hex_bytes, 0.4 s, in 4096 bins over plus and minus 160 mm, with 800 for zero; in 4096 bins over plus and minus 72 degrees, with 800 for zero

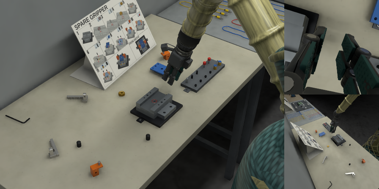R 121 1073 1446, -25 95 18, 60 1 80, 28. Base. Camera 1164, 0 63 78, 100 0 0

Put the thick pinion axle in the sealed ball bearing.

78DBF486A7F273D804BF0800800800
